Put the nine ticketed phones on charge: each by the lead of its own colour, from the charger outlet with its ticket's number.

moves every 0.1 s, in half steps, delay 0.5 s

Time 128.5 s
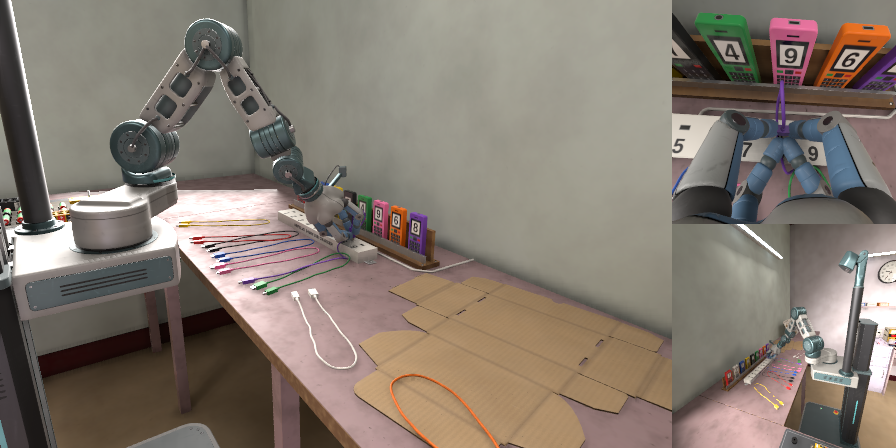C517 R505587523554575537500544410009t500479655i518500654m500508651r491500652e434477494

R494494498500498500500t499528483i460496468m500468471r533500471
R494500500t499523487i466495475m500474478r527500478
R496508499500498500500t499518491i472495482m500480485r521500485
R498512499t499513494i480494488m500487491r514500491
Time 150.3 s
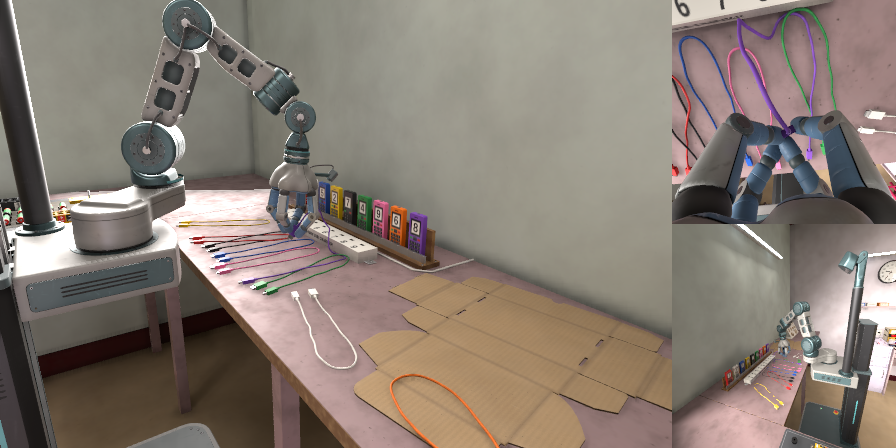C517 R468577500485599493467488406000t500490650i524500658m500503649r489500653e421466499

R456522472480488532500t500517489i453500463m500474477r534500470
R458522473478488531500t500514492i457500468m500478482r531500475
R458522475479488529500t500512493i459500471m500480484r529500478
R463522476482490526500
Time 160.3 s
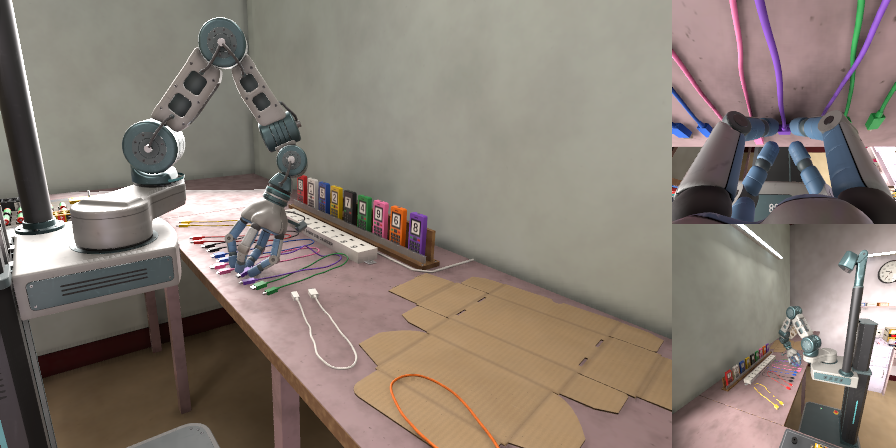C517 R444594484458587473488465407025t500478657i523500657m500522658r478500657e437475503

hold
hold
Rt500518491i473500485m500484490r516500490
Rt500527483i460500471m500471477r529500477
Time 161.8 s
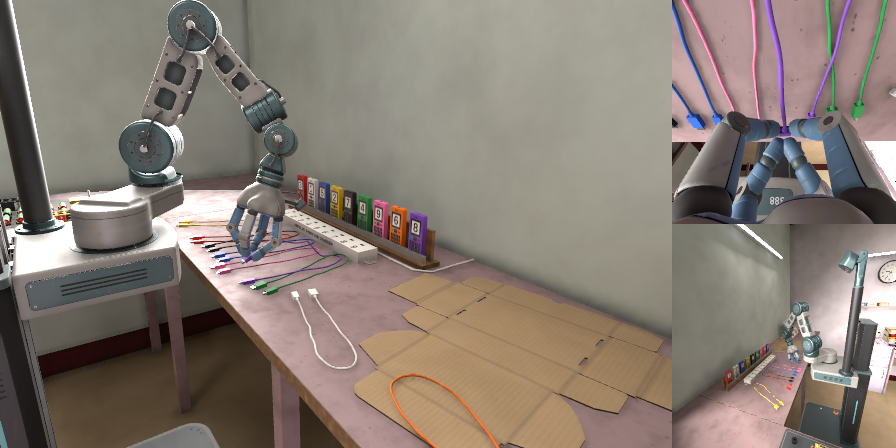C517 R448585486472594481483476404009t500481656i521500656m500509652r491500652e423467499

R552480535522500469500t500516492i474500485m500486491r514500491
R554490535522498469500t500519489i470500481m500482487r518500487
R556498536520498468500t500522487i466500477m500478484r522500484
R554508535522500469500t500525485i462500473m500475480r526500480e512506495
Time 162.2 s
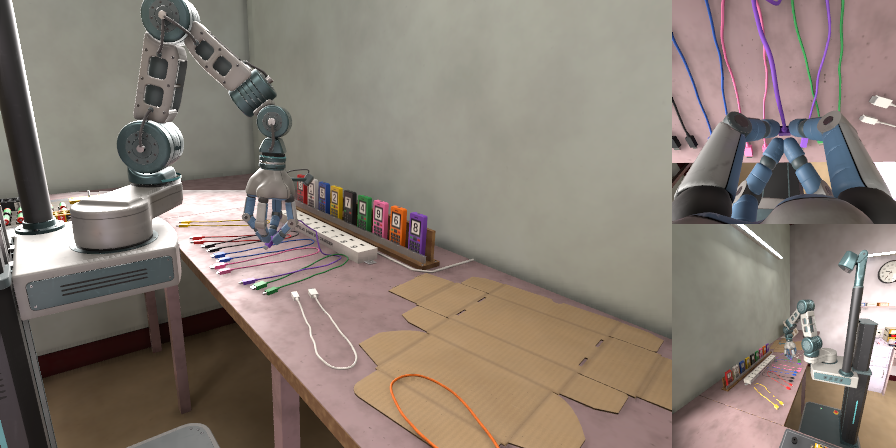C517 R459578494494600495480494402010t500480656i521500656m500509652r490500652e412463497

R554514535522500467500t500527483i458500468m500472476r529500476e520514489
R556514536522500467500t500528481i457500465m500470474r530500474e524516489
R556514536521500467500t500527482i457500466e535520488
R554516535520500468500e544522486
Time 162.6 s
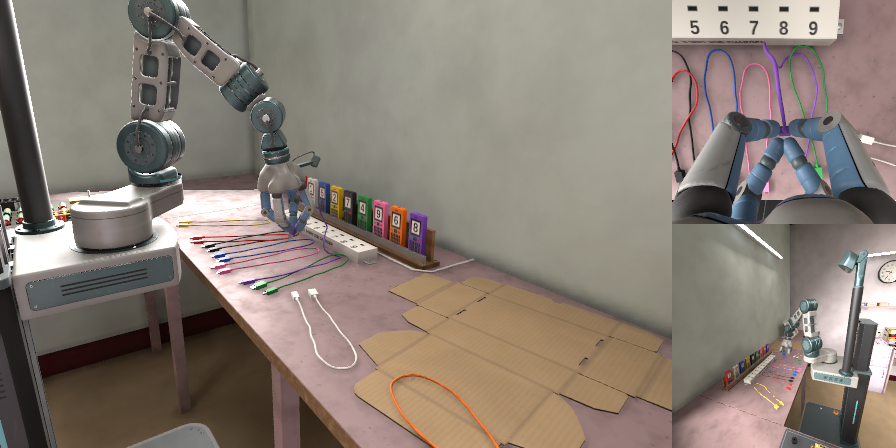C517 R471575502517598511482514403008t500481656i521500656m500509651r491500651e407462496

R548516533519500472500e550524486
R537512524515500479500e541522487
R525508514509500484500
R510506507505500491500t500525485i459501469m500473478r527500478
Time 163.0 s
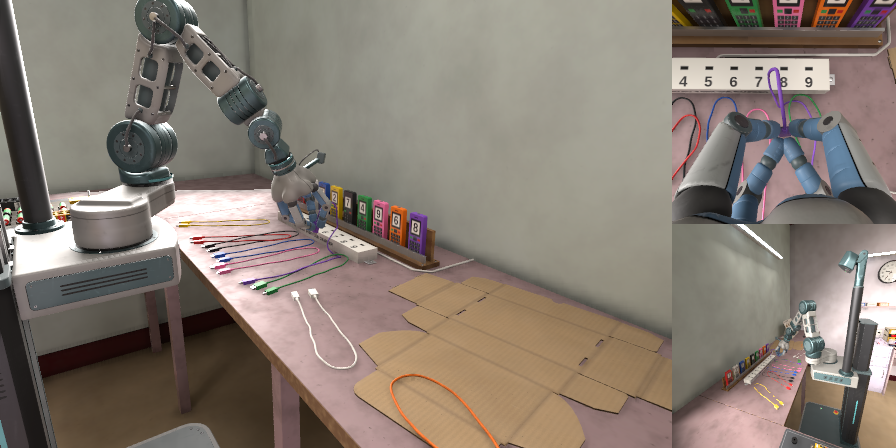C517 R484577510539588526487533406007t500482655i521500656m500508651r491500651e411464494

Rt500520489i465501476m500479484r521500484
R500502500t500514493i472501483m500486491r514500491
Rt500510495i478501488m500492495r508500495
R502500501t500512495i476501487m500490494r510500494
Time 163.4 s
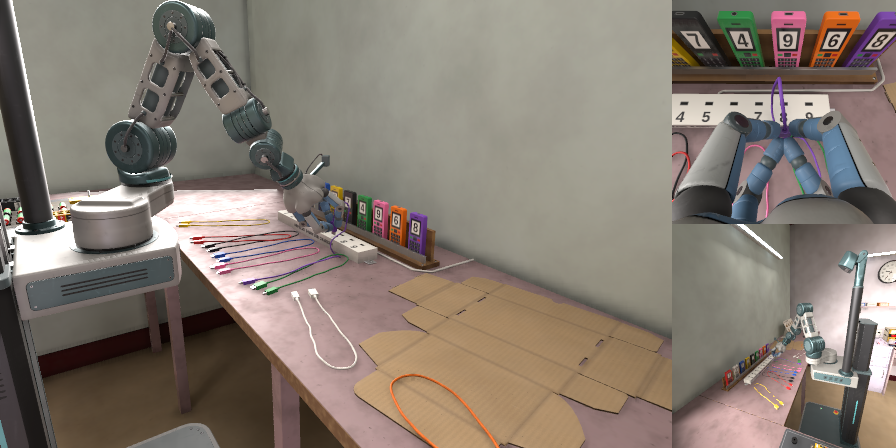C517 R493579517553577535494545411007t500482655i521500656m500508651r491500651e420469492

R505502510502502501500t500513493i475501485m500488492r512500492
R510506522502506501500t500514493i474501485r513500492
R517512534502508501500i474501485
R522514544501512502500
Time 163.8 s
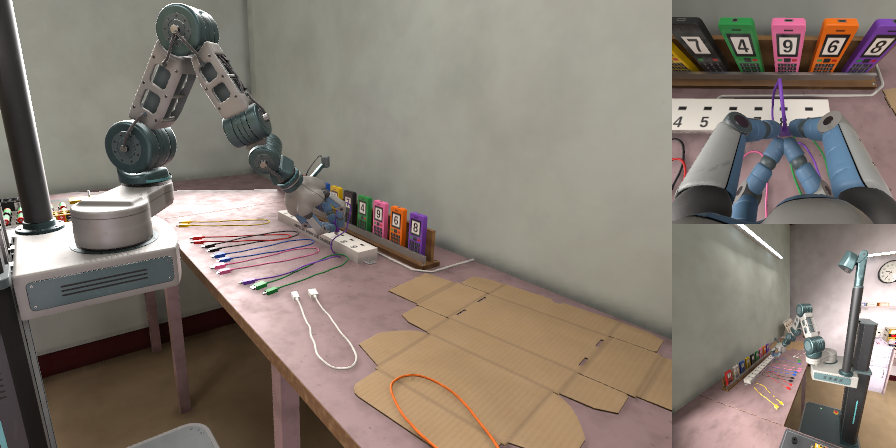C517 R494580517555575537495547412008t500481656i521500656m500509651r491500651e422470491

R522518546503512503500i474501485
R519516541504510501500t500518490i469501480m500483488r518500488
R513516525502506501500t500521487i464501475m500478483r523500483
R507514511500504500500t500521488i465501476m500478484r522500484
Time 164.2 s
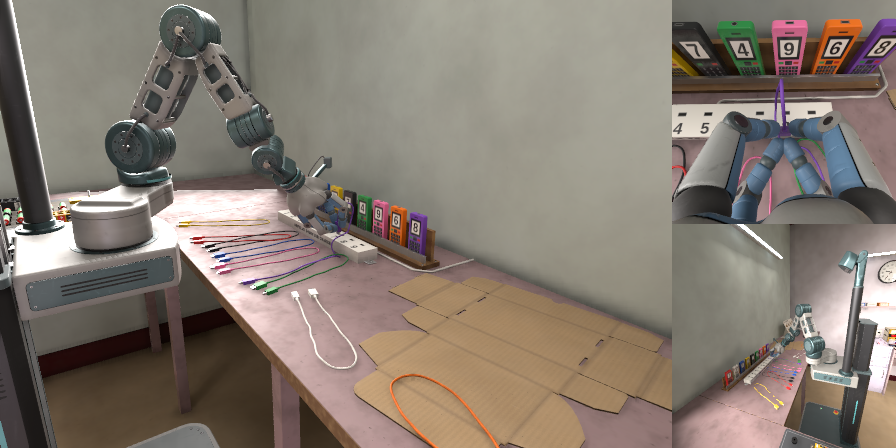C517 R496580520556575536493548412009t500481656i521500656m500509652r490500652e423471492

R501514502t500515493i472501483m500486491r515500491
R500514500t500513494i474501484m500488492r512500492
R499514498t500515492i471501482m500486490r515500490
R499514498t500519490i466501478m500480486r520500486
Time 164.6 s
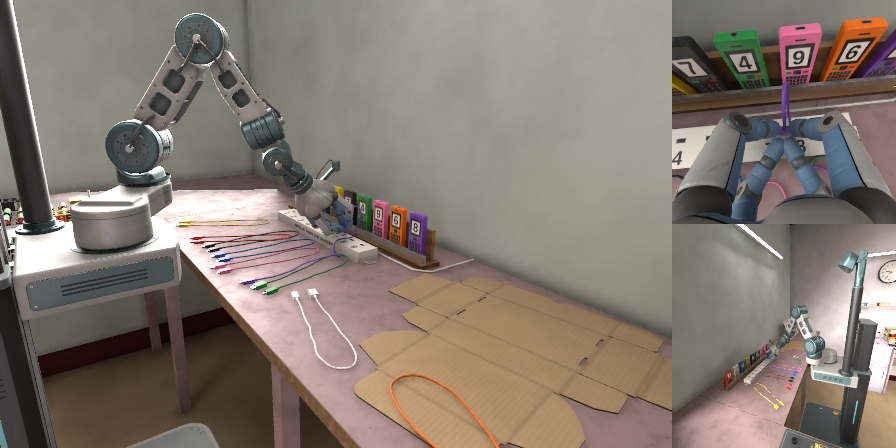C517 R500584529557575533485549414008t500481656i521500656m500509651r491500651e427473499

Rt500523487i462501473m500476482r524500481
Rt500526484i458501468m500472477r528500477
Rt500529481i455501462m500469472r532500472
Rt500531478i452501456m500465467r535500467
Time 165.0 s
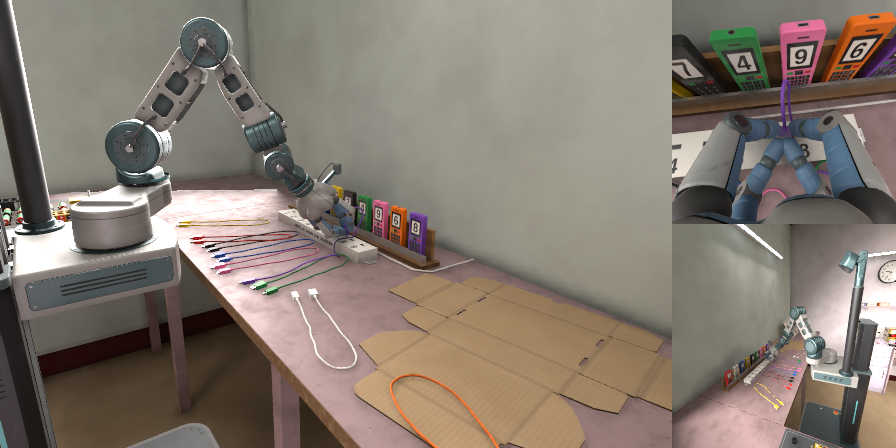C517 R501586530559574533485550414009t500481656i521500656m500509651r491500652e429475501

Ri452501457
R499508498i452501457
R499502496i452501457
R503500490i452501457
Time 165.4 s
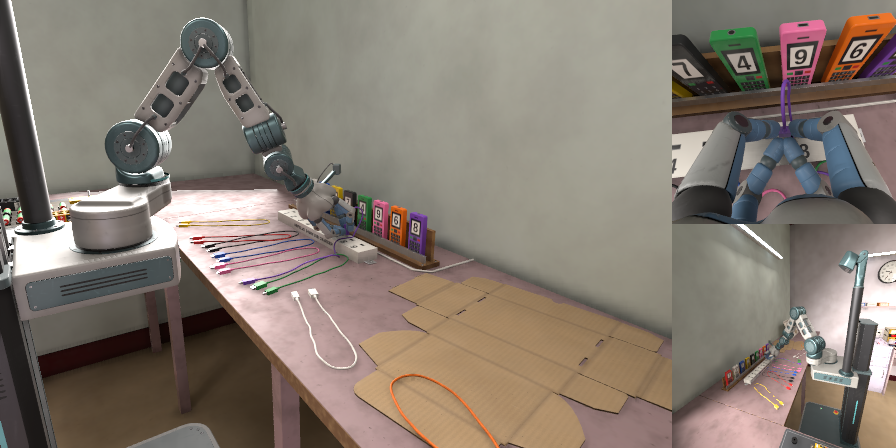C517 R501586530559574533485550415007t500482655i520500656m500508651r491500651e429475500

R508498486499498502500t500530480i452501457
R512498483500496500500i452501457
R512498481t500526484i456502464m500471475r530500474
R512500481500498500500t500521488i462502472m500477482r524500481
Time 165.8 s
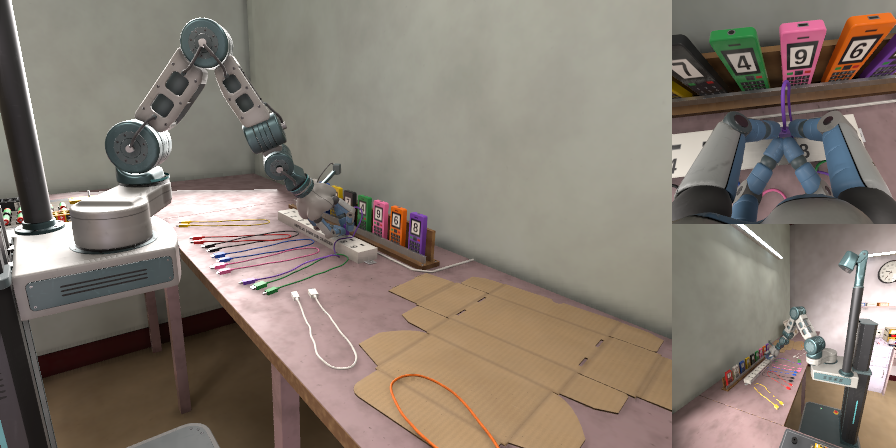C517 R501586530559574533485550414006t500482655i520500656m500508651r492500651e429475500

R512500483t500516492i468502479m500483488r518500487
R505500491500498500500t500512495i474502485m500489493r512500493
R500500500i474502484r512500492
Ri474502484
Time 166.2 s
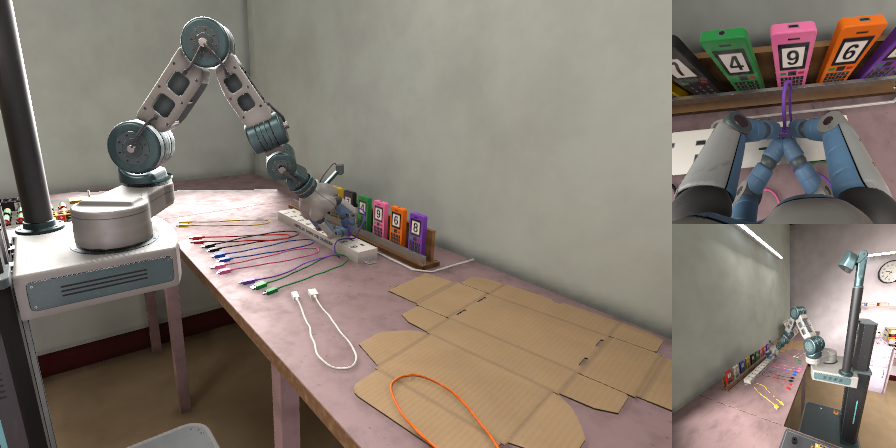C517 R503586527558575533486549414006t500482655i520500656m500508651r491500651e430475499

R499500502t500514493i474502485
Ri475502485
Ri475502485
R500500500498498499500i475502485
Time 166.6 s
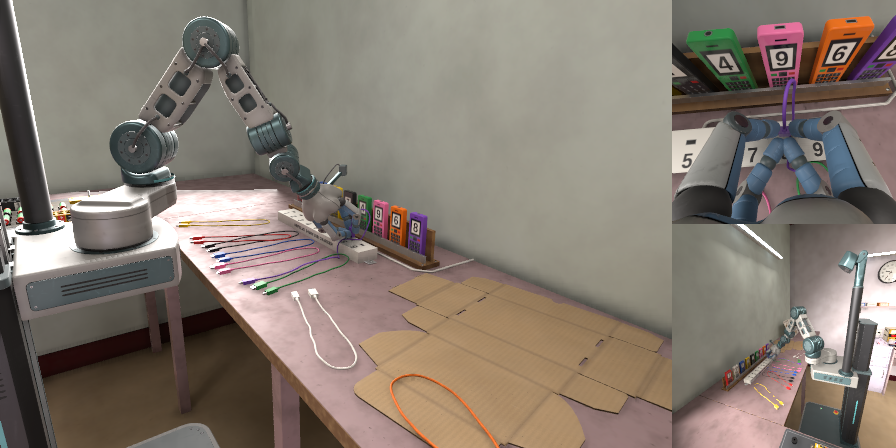C517 R504586524557575534487549414009t500480656i520500656m500509651r491500652e432475496

R501498496496490499500i475502485
R504498495495484496500i475502485
R504498495497488497500i475502485
Ri475502485
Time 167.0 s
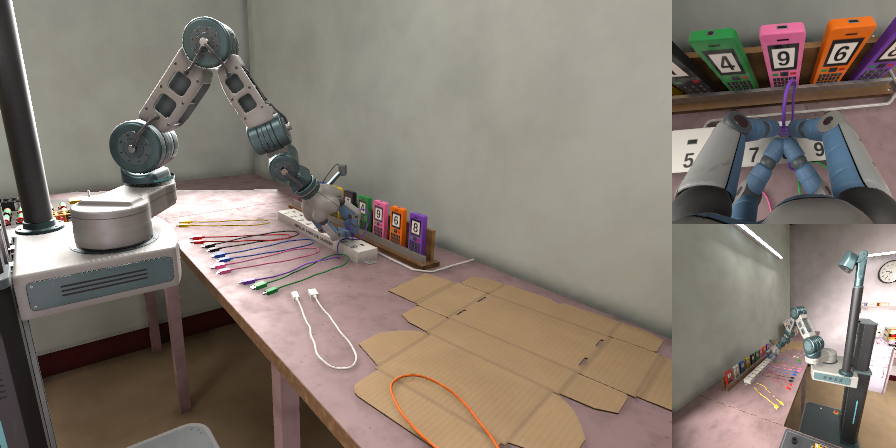C517 R504586525557575534487549414010t500480656i520500656m500509652r490500652e432475496

R500500500i475502485
Ri475502485
Ri475502485
R500502500i475502485
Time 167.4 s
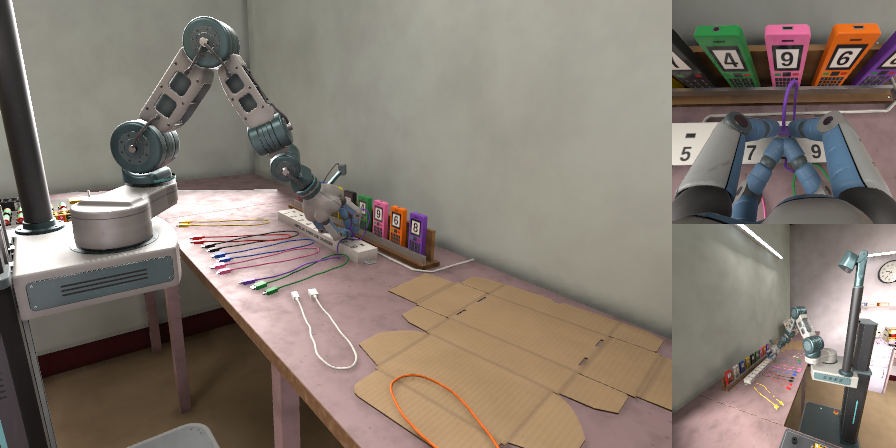C517 R504585524556575536494547412010t500480656i520500656m500509652r490500652e432475495

R500506500i475502485
R500510500i475502485
R500512500i475502485
R498514499t500519490i470502481m500483488r518500488
R499516498t500522487i465502476m500478483r523500483
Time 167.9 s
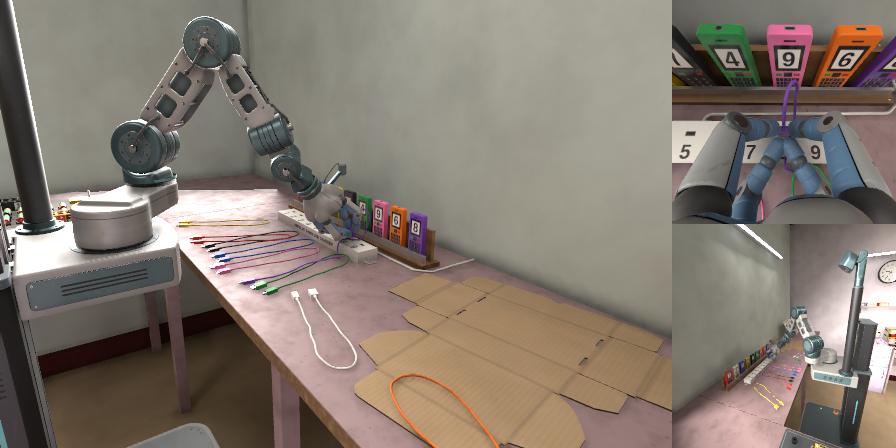C517 R504585524556575537495547412010t500480656i520500656m500509652r490500652e433475495

Rt500527482i462500472m500473478r528500478
Rt500530480i458500467m500470474r531500473
Rt500533477i454500461m500466469r534500468
Rt500534476i453500459m500465467r536500466
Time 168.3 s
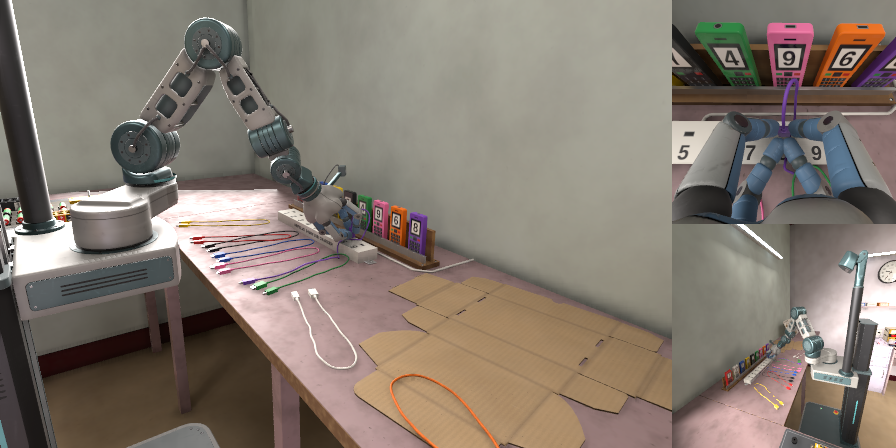C517 R505586524556574537496547412010t500480656i520500656m500509652r490500652e434476495

R499512498
R499518498
R497526497
hold
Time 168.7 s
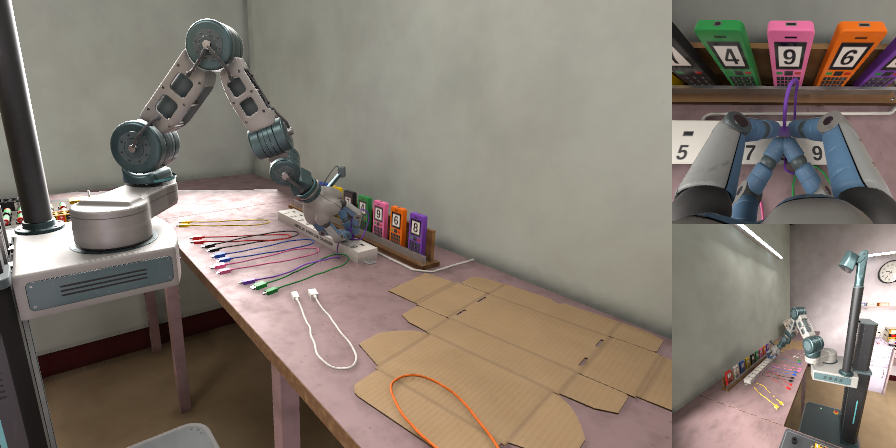C517 R504587524556574537496548412008t500481655i520500655m500508651r491500651e434477494

R499522498
R501522498
R501522498
R499522498
R497524497
